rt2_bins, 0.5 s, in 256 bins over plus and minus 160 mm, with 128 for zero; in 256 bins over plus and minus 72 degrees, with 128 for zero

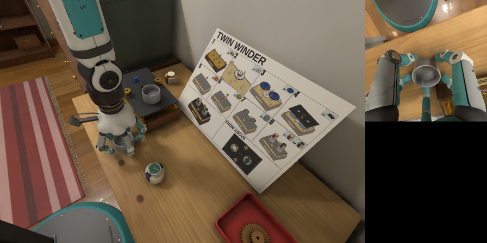R 401 125 24, 0 0 -100, 90 43 0, 72, tips 0 -44 147, 42 -14 147, 26 35 146, -26 36 147, -42 -13 146. Camera 396 -240 505, 33 57 -76, 89 -45 5

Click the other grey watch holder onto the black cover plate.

0 128 128 127 128 128 128 169 128 136 128 120 131 128 124 122 129 133 121 128 135 130 129
